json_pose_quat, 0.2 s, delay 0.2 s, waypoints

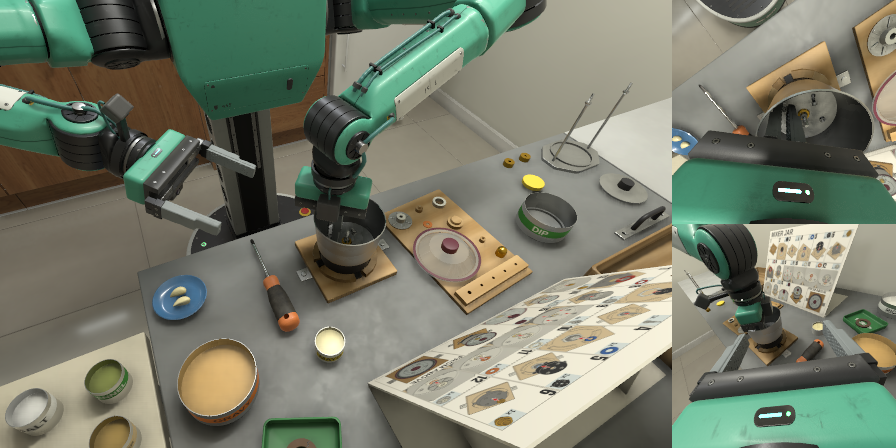R 507 -168 183, 63 73 -26, 76 -65 0, 110. L 538 -20 63, -1 0 -100, 63 78 -1, 8. Base. Camera 906 -230 550, -58 35 -74, 46 89 6
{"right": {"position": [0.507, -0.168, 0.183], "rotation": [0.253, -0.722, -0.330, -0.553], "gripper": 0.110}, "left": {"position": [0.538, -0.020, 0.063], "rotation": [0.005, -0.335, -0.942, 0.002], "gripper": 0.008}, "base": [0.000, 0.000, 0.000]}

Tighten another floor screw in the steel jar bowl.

{"right": {"rotation": [0.255, -0.722, -0.329, -0.552]}, "left": {"position": [0.538, -0.019, 0.063], "rotation": [0.000, -0.557, -0.831, 0.002], "gripper": 0.000}}
